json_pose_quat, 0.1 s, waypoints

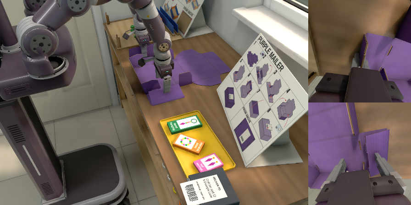R 484 -76 44, 1 15 -99, 1 -99 -15, 90. L 485 231 20, -1 0 -100, 0 -100 0, 6. Base. Camera 179 -1038 793, 20 74 -65, 95 -31 -7
{"right": {"position": [0.484, -0.076, 0.044], "rotation": [0.076, -0.997, -0.003, -0.004], "gripper": 0.090}, "left": {"position": [0.485, 0.231, 0.020], "rotation": [0.000, 1.000, -0.001, -0.004], "gripper": 0.006}, "base": [0.000, 0.000, 0.000]}

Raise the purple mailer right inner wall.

{"right": {"position": [0.484, -0.096, 0.054], "rotation": [0.072, -0.997, -0.004, -0.005], "gripper": 0.069}, "left": {"position": [0.485, 0.230, 0.019], "rotation": [0.001, 1.000, -0.003, -0.003], "gripper": 0.000}, "base": [0.000, 0.000, -0.001]}
